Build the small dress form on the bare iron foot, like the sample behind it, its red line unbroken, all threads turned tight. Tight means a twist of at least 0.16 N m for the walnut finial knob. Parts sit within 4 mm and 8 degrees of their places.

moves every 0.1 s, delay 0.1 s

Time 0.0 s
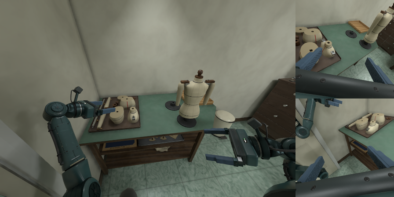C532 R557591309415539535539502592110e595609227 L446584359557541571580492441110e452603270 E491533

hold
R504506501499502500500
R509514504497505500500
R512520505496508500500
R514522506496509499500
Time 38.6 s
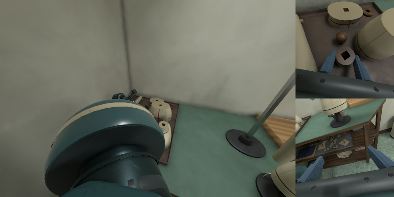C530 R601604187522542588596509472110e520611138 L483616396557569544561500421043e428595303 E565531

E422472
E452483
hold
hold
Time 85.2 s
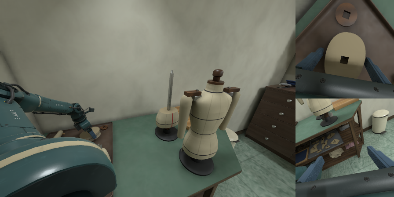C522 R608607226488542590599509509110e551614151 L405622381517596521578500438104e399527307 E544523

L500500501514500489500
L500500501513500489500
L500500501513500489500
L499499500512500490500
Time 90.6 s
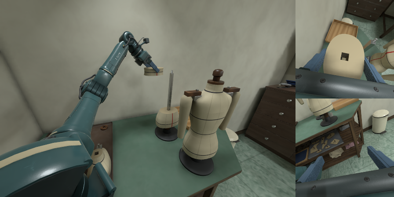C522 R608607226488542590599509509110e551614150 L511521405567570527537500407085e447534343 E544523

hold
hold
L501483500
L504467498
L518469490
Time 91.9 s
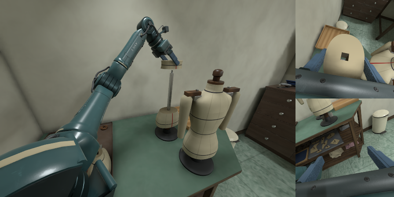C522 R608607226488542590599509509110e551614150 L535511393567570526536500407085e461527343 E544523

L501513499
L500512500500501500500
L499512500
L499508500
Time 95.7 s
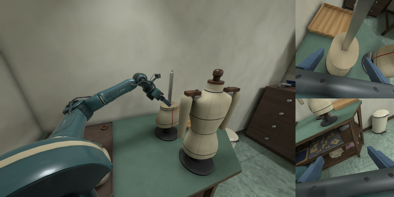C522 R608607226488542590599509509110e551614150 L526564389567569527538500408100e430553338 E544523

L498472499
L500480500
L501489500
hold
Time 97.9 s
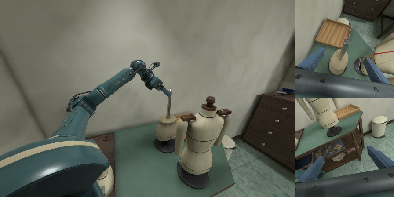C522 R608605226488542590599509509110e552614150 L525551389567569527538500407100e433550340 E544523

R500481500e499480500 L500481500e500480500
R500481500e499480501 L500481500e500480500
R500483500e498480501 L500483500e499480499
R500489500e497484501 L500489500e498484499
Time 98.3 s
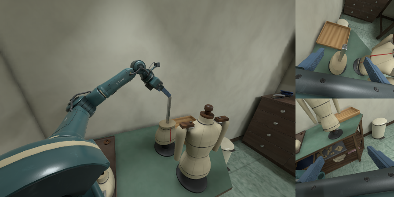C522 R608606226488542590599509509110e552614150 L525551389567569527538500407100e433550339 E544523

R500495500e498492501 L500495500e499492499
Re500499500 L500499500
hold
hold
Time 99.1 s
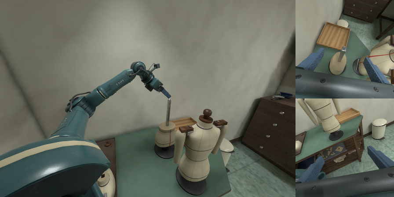C522 R608607226488542590599509509110e551614150 L525552389567569527538500407100e432550339 E544523

E560548
E566552
E549539
hold
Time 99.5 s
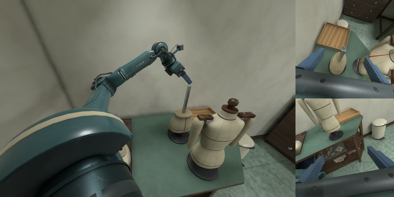C532 R606603205507542590599509489110e535610143 L558548381571569513518500402100e457546352 E555532

hold
hold
hold
hold
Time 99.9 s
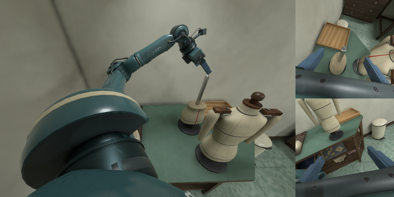C536 R603601196515542589598509480110e527609140 L572546376572569506509500400100e468544356 E561537

hold
L496506503501506499510
L493513505503512497500
L492515506504515496500
L493514504504517495500
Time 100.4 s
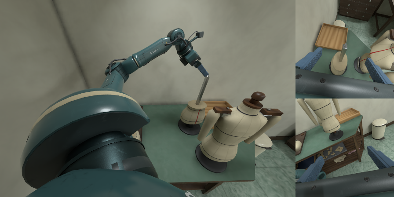C536 R603601196515542589598509480110e527609140 L570550377574567500497502400110e466545355 E561537

L493514503504517495500
L492515504505516495500
L491515504505516494500
L491515504505517494500
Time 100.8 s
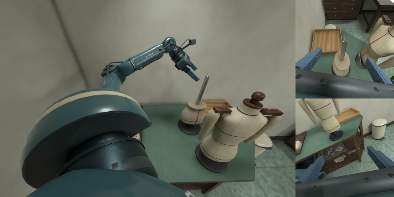C536 R603601196515542589598509480110e527609140 L566557379577562485473510404110e462547355 E561537

L489517504505517494500
L488519504506516494500
L486521504506515494500
L485523504506516494500
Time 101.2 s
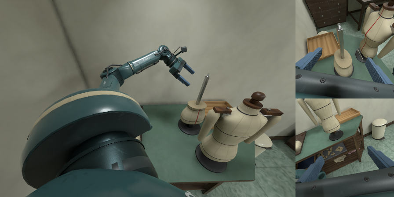C536 R603601196515542589598509480110e527609140 L561564381577556470451522415110e460550354 E561537

L484524505507516493500
L483525505507515493500
L480527505508515493500
L478529505508515493500
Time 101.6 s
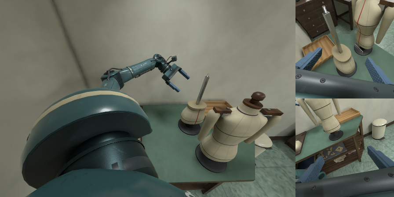C536 R603601196515542589598509480110e527609140 L554575383575551458436536431110e460553353 E561537

L475531504508514493500
L473533504509514493500
L469534504510514493500
L467535503510514494500
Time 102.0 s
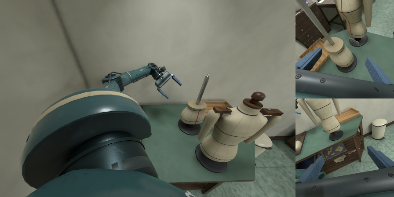C536 R603601196515542589598509480110e527609140 L542589385570549449429551452110e459557353 E561537

L464535502510513494500
L462536500511511494500
L461534499511509495500
L462530498511508497500
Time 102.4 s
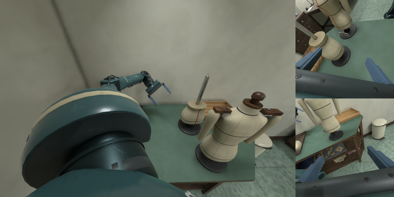C536 R603601196515542589598509480110e527609140 L526605385565551444428564474110e457560351 E561537

L469523497509506498500
L476517497507504499500
L481513497505503500500
L485510497504503500500e492498497
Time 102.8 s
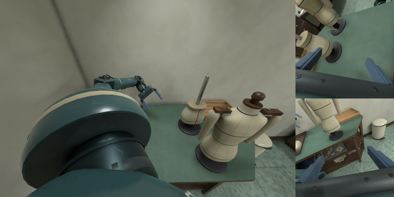C536 R603601196515542589598509480110e527609140 L513615384563556446428569488110e450558349 E561537

L486509497504502500500e489506494
L485509497505502500500e486512491
L484510496505502500500e485516488
L482510496505501501500e484517487
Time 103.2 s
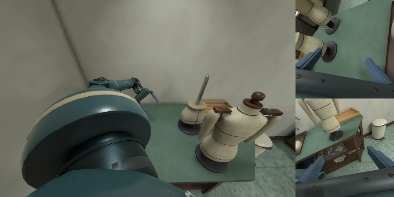C536 R603601196515542589598509480110e527608140 L506619383561560448428570496110e445560347 E561537

L478511495506501501500e481517483
L472513493508501502500e478520479
L466514491510501503500e474522472
L460514488513501505500e469519467
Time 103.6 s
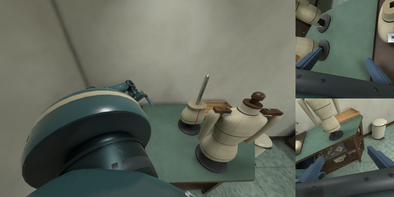C536 R603601196515542589598509480110e527609140 L495625380558567454426567505110e436569339 E561537

L457513486514500508500e468515462
L456511485514499510500e469508462
L459509485513498512500e470500464
L463506485512498513500e476501465
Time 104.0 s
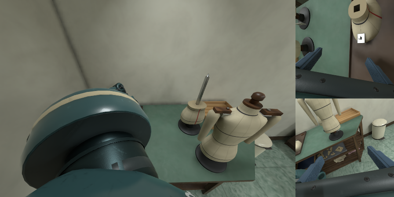C536 R603601196515542589598509480110e527608140 L476631373549582470418555517110e423575323 E561537

L466503486511498514500e484508465
L469502487510497514500e488508468
L471502487509496515500e490507471
L473500487507496516500e492505475
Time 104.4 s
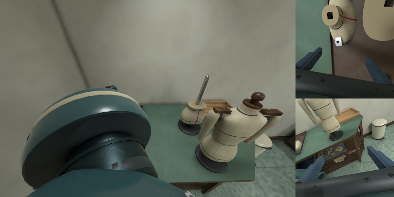C536 R603601196515542589598509480110e527608140 L461632367530594487408532521110e414577307 E561537

L474499487506496516500e493501478
L473497485506496516500e495503477
L472496483505497514500e494502475
L474496482503498509500e493497476
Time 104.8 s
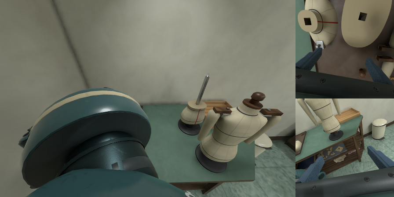C536 R603601196515542589598509480110e527608140 L449631360507600498402507517110e411579296 E561537

L479496484501499504500e494495480
L489498491
hold
hold
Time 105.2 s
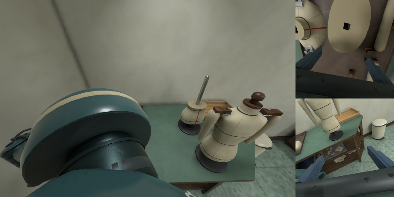C536 R603601196515542589598509480110e527609141 L442630355501600501401501515110e409578287 E561537

hold
L502510497499500500500
L504520494
L502526496
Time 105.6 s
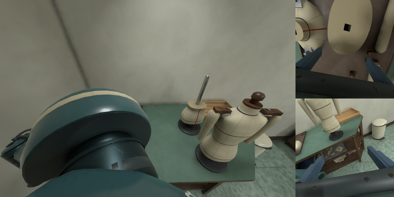C536 R603601196515542589598509480110e527609140 L443633354501600499401501516110e409578287 E561537

L500529498
L500526497
L500520495e504508495
L499514493
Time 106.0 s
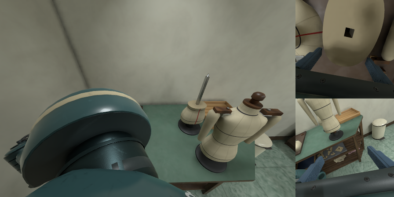C536 R603601196515542589598509480110e527608140 L443644352501600499401501516110e410581286 E561537

L499509492
L499504495500500501500
hold
hold
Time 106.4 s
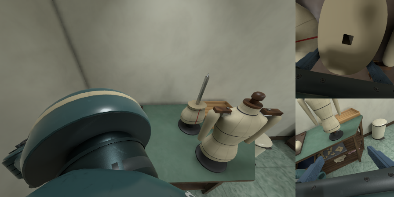C536 R603601196515542589598509480110e527608140 L443648350500600499401500515110e411582283 E561537

L500500500500499499460
L500500500500499499460
L500500499500500500460
L500500500500500500490
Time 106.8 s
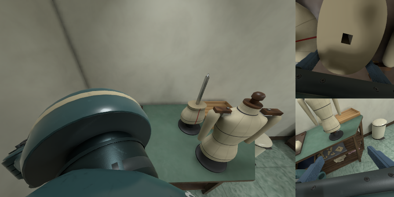C536 R603601196515542589598509480110e527608140 L443647350501600500401501515105e411582283 E561537

L500500500500500500490
L500501500500500500490
hold
hold
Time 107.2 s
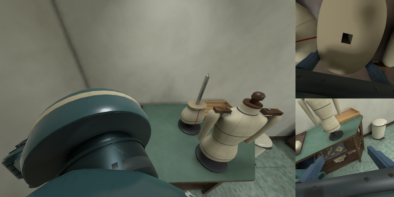C536 R603601196515542589598509480110e527609140 L443647350500600500401500515104e411582283 E561537

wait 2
L500490500
L499481501500499500500
L497483507500494500490
L495491512499487500490e504505508
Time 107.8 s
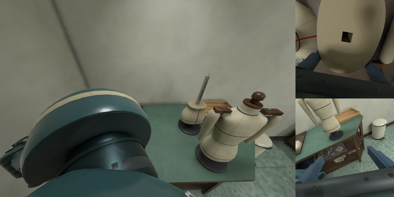C536 R603601196515542589598509480110e527609140 L442642350500600500401500513101e410581283 E561537

L494496516500483500490
L493498517500482500500
L493499517500482500500
L494500516500482500500
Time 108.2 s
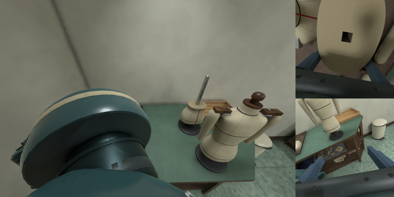C536 R603601196515542589598509480110e527609140 L439641357501600499401501487101e412583287 E561537

L494500515500482501500
L495499514500482501500e507508510
L496499513500482500500
L496500512500483500500
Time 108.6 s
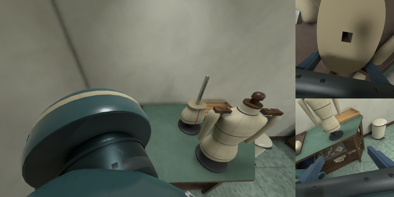C536 R603601196515542589598509480110e527608140 L437641364500600499408500460101e415586292 E561537

L497500512500483500500
L499499511500482500500
L500499510500482500500
L500500510500482500500e509507508
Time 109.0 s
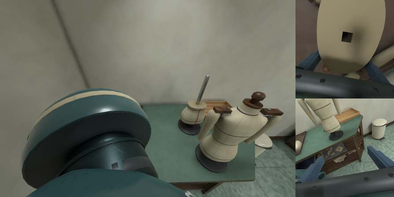C536 R603601196515542589598509480110e527608140 L436641369500600500423500436101e417588296 E561537

L502500509500482500500e510508508
L503499508500482500500e509507508
L504499508500482500500
L505499508500482499500
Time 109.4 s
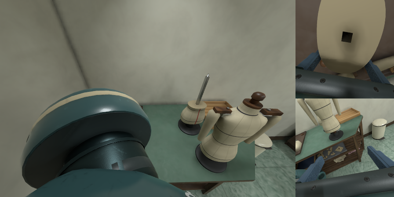C536 R603601196515542589598509480110e527608140 L437641373500600500444500417101e421591300 E561537

L507500507500482499500
L508499506500482500500e501497508
L509499506500482500500e500496508
L510500505500482500500e506503507
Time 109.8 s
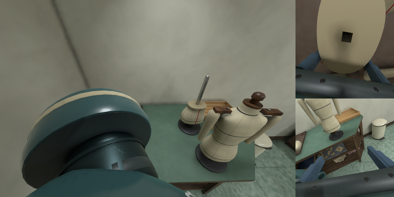C536 R603601196515542589598509480110e527609140 L440641376500600500469500405101e423592303 E561537

L511500505500483500500e507504507
L512499505500483500500e502498508
L513499505500482499500e503498508
L514499505500482499500e506502507
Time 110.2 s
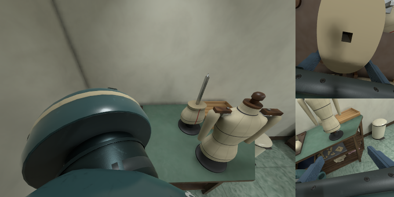C536 R603601196515542589598509480110e527609140 L445641379500600499497499400101e425592306 E561537

L515499505500482500500e504499508
L515499505500482500500e503498508
L515500504500483499500e506501507
L514501504500485499500e504500506
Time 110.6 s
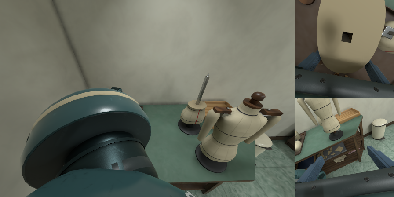C536 R603601196515542589598509480110e527609140 L451641381500600499524499403101e427592310 E561537

L509506503501491500500e499497505
L504512501501496500500e499499502
L502514500500498499500
L501512500
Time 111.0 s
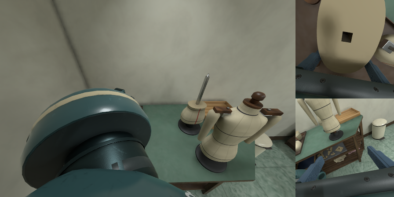C536 R603601196515542589598509480110e527609140 L455645382500600500536499407101e428592312 E561537

L500506500
hold
hold
L500502500500500501510
hold
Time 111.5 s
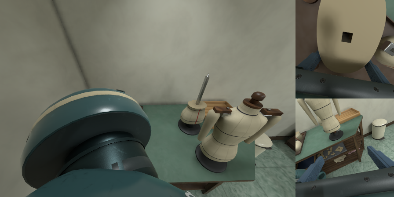C536 R603601196515542589598509480110e527609140 L455647382501600499537499407101e429592312 E561537

hold
hold
hold
hold
L495486498
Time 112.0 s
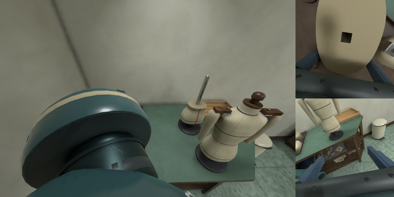C536 R603601196515542589598509480110e527609140 L455648382500600499537499407110e429592312 E561537

L491472496
L492465496500500499500
L494466498501500497500
L497477499502500491500e489492493
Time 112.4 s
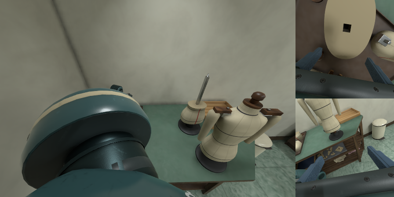C536 R603601196515542589598509480110e527609140 L452636381502600500537499407110e425590311 E561537

L498490499504499485500e492499486
L496495499505499483500e497508481
L495496498505499483500
L494496498506499483500
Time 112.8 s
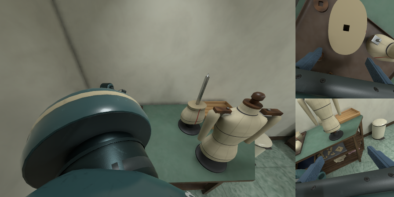C536 R603601196515542589598509480110e527608140 L450630380523597507537497407110e422590305 E561537

L493497498506499483500
L492498498506500484500
L492499498506500484500
L492500497506499484500
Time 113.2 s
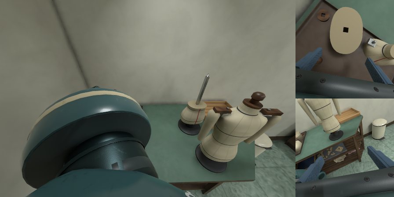C536 R603601196515542589598509480110e527609140 L447629379547587516537497407110e423594298 E561537

L491501497507499484500
L492502498507500484500
L493504498507500484500e510510496
L494506498507500484500e512511498
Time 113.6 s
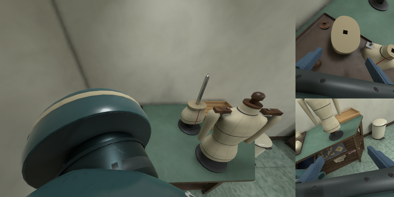C536 R603601196515542589598509480110e527609140 L443629378567570525537497407110e425598293 E561537

L495507498508500484500
L497506499508500484500
L499507500507500485500
L500507500505500488500
